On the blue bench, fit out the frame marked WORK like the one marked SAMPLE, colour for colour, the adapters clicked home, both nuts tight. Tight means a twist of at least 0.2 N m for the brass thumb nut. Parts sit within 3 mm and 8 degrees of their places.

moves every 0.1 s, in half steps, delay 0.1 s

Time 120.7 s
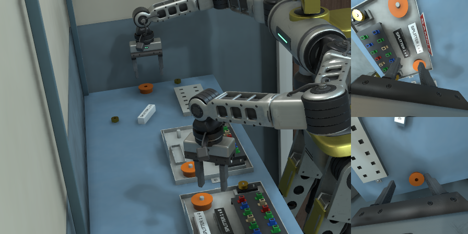C527 R455707736500600500401500486078e528641741 L504700541500600500409500541047e560631497

R477550530
R489542510
R496528502
R499514498
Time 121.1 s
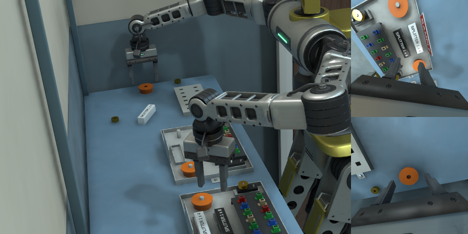C527 R451716742500600500401500484078e521645737 L504700541500600500409500541047e560631497

R499506498
hold
hold
hold
R504508498499500498500
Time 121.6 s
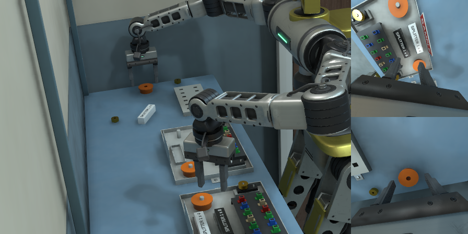C527 R451718742499600501401499484078e521645737 L504700541500600500409500541047e560631497

R504514500
R503520501
R500520500
R499516498
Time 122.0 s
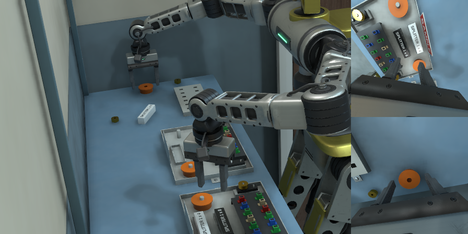C527 R451721742500600500401500484078e521646736 L504700541500600500409500541047e560631497

R500508500500500500470
R500502500
hold
hold
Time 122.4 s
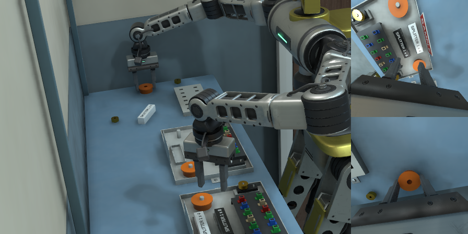C527 R451722742500600500401500484052e520647736 L504700541500600500409500541047e560631497

R500498500
R500488500500500500496
R501474497
R506456481
R513444460
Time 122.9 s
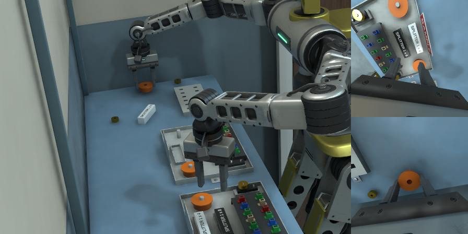C527 R451720742500600500401500484052e521646737 L504700541500600500409500541047e560631497

R524444423
R535454392
R541470374
R543482368
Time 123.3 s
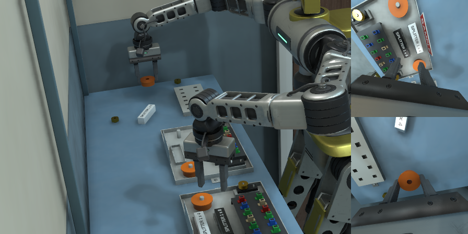C527 R456709727500600501401500484052e526642740 L504700541500600500409500541047e560631497

R542490366e485492492
R542496366
R542500366
R543502368
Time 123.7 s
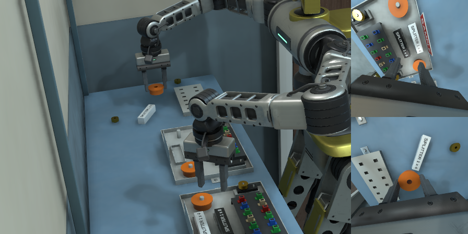C527 R465706699500600501401500484052e524641739 L504700541500600500409500541047e560632497

R543502368
R543504368
R541506369e436500436
R537508375
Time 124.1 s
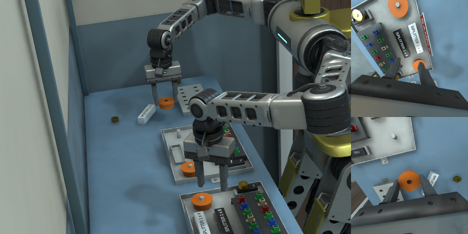C527 R474706671500600501401500484052e513642730 L504700541500600500409500541047e560631497

R531514399
R524520427
R512524462
R505524488
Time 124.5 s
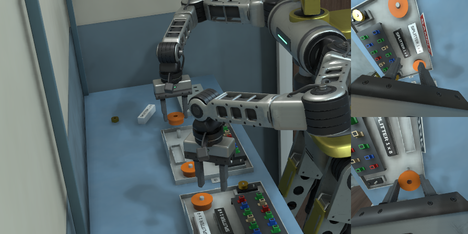C527 R481709649500600501401500484052e503644717 L504700541500600500409500541047e560632497

R500520500
R498512501
R498506501
hold
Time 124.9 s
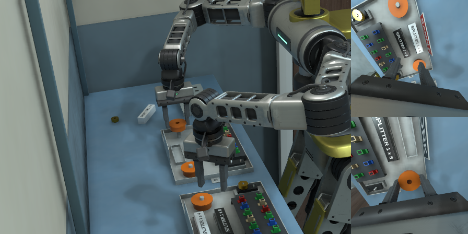C527 R482713648500600500401500484052e502646716 L504700541500600500409500541047e560632497

hold
hold
R501502502
R501506502500502500500
R501510502
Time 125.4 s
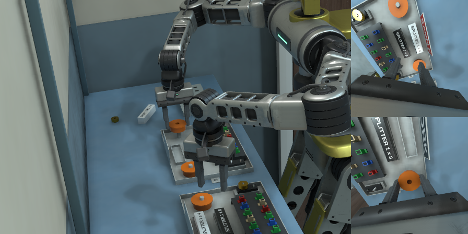C527 R482714648500600500401500484052e502646716 L504700541500600500409500541047e560632497

R500512500
R500520500
R500526500
R500526500
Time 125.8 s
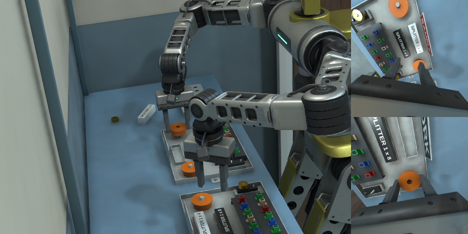C527 R482718648500600500401500485052e502647715 L504700541500600500409500541047e560632497

R500522500
R500514500
R500508500
hold
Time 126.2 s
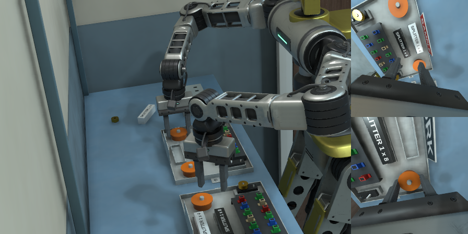C527 R482722648500600500401500485052e502649715 L504700541500600500409500541047e560632497

hold
R500502500500500500513
R500500500
hold
hold
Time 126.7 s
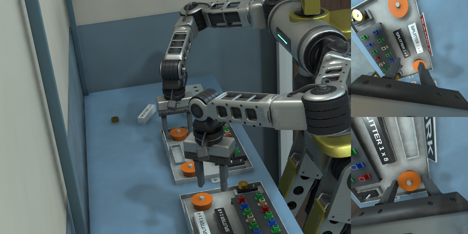C527 R482722648500600500401500485064e502650715 L504700541500600500409500541047e560632497

hold
R500498500
R500488500
R500472500
R493464513500496500500
R478464536500490500500
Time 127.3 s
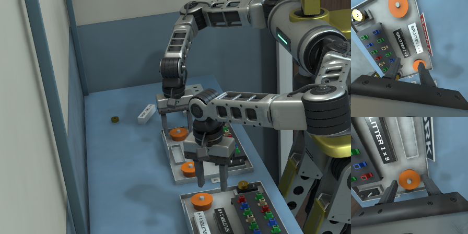C527 R482719648500600500401500485065e502648715 L504700541500600500409500541047e560632497

R459472561500468500540
R446482579500436500540
R439492592500414500537
R435498601500408500500e530486536
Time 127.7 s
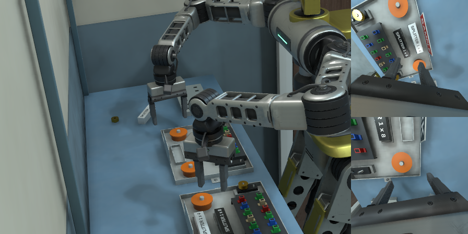C527 R474713659500600500408500461103e507645722 L504700541500600500409500541047e560632497

R433502602500410500500
R440506593500414500500
R450512577500428500500
R462516558501458502500
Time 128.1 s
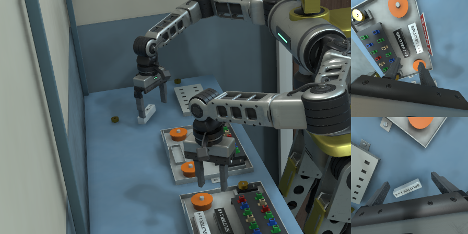C527 R461713680500600499450500413110e512643729 L504700541500600500409500541047e560631497

R476520537
R489516517
R497508504
R499502498
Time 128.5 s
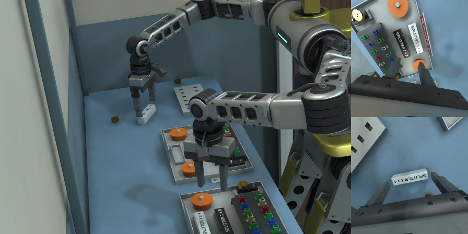C527 R455717689500600500467500406110e512645729 L504700541500600500409500541047e560631497

hold
hold
R500508500
R498516501
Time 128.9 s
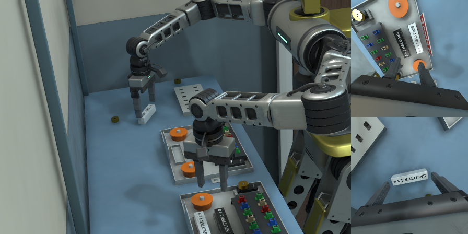C527 R455717689500600500467500406110e512645729 L504700541500600500409500541047e560631497

R498522501
R500522500
R500516500
R500508500500502500484
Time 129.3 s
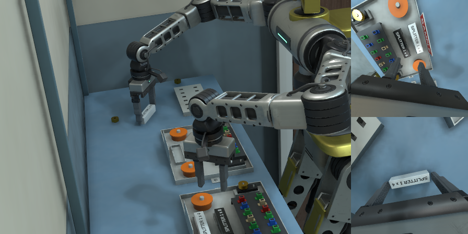C527 R454721689500600500467500406110e512646728 L504700541500600500409500541047e560631497

hold
hold
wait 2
R500490500500500500493
R500474500500500500504
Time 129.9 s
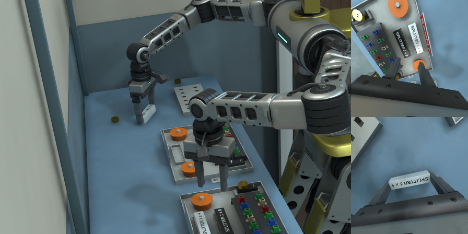C527 R454722689500600500466500406099e512647728 L504700541500600500409500541047e560631497

R502450495
R504432487
R513418464500496500500
R523414439501490497500e488466490
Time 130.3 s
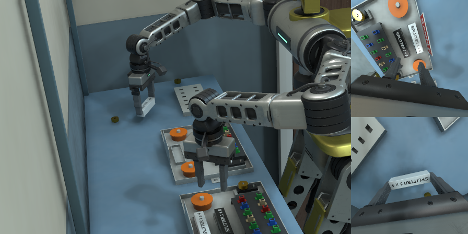C527 R455713688499600500466500406099e512644729 L504700541500600500409500541047e560631497

R533430411501480497500e479472477
R540458394500474500500e469480466 Le502500499
R545482385500472500500
R546492382500472500500
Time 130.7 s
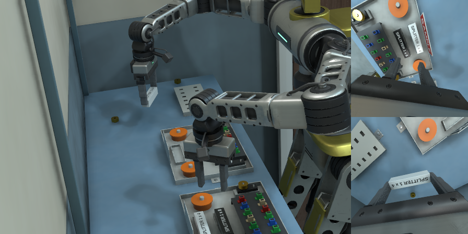C527 R461698671500600500478500402099e508638725 L504700541500600500409500541047e560631497

R547498382499474498500
R547502382499474498500
R546510382500472500500
R543520386498472501500e464506417
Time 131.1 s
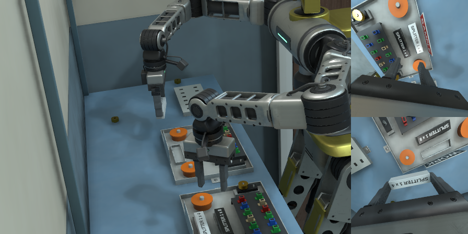C527 R471698646500600501498501400099e499638712 L504700541500600500409500541047e560631497

R539542400498478501500e471514421
R532560418498484501500
R521566449
R510560475499498498500
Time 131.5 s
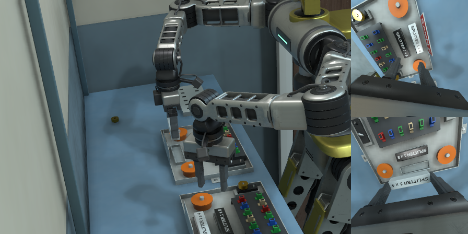C527 R480706624500600500515501401099e493641694 L504700541500600500409500541047e560632497

R501546493
R500532500
R501520502
R500512500
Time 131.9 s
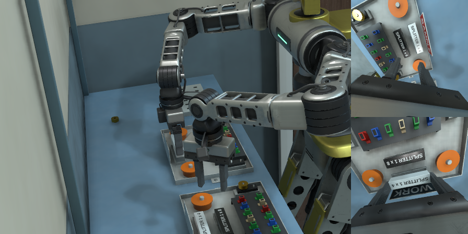C527 R481716621501600500515500401099e493647691 L504700541500600500409500541047e560632497

hold
hold
hold
R500502500
R498506501
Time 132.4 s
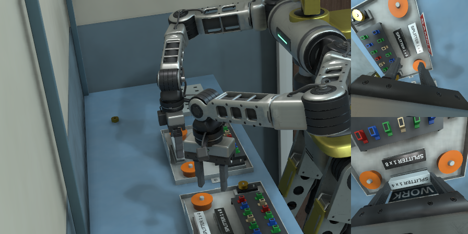C527 R481718621500600500515500401099e493648690 L504700541500600500409500541047e560632497

R498510501
R500512500
R500510500
R500508500
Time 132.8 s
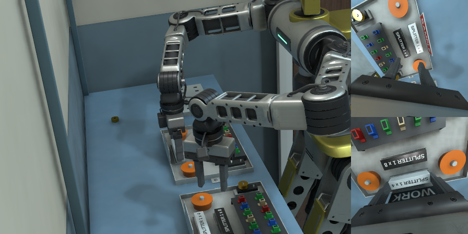C527 R481720621500600500516500401099e493649690 L504700541500600500409500541047e560632497

R500508500
R500506500
R500504500
hold
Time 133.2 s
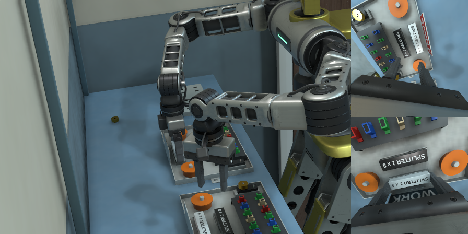C527 R481721621500600500515500401099e493649690 L504700541500600500409500541047e560632497

hold
R500502500500500500510
R500502500500500500505
R500500500
hold
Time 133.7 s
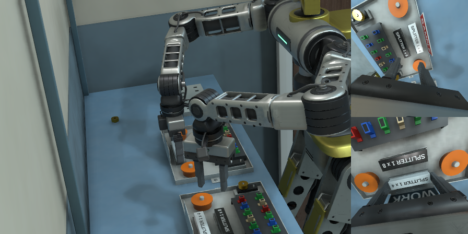C527 R481721621500600500515500401104e493650690 L504700541500600500409500541047e560632497

hold
R500498500
R500490500
R500478500
R499460503
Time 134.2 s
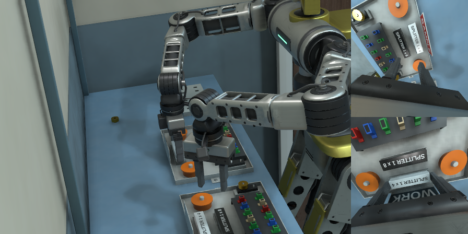C527 R481720621500600500515500401104e493649690 L504700541500600500409500541047e560632497

R495438507
R482422523500508500460
R463416546500524500460
R443430569500546500460
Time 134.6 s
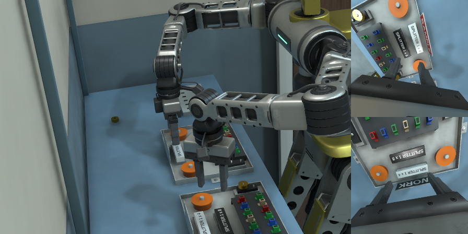C527 R478706624500600500511500401077e493643693 L504700541500600500409500541047e560632497

R427454586500568500483
R419478597502578499500
R415492602500576500500
R416498604500572500500
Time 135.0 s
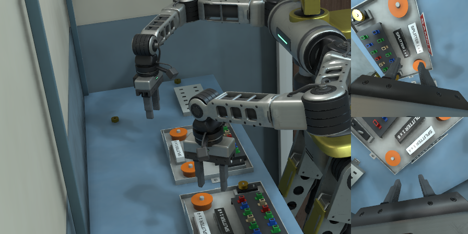C527 R463698643500600500463500407047e496638705 L504700541500600500409500541047e560632497

R416502604500572500500e515494530
R418502603500572500500
R415504602501574502500
R419520600503576501500
